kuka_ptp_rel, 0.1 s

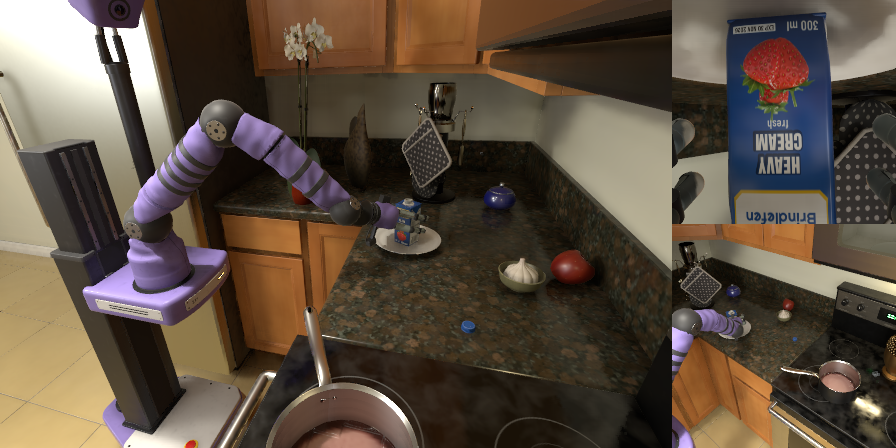R joints -1 41 12 96 -75 -39 -47, 708 278 79, 53 76 -37, -82 57 0, 105, tips 18 -61 147, 18 61 147, -18 61 147, -18 -60 147. Torso joints 500. Camera 776 -655 499, -26 87 -43, 96 27 -3

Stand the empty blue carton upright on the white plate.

PTP_REL {A1 0.27, A2 -0.46, A3 -0.04, A4 0.50, A5 -0.15, A6 -0.24, A7 0.06}
GRIP(105.7)
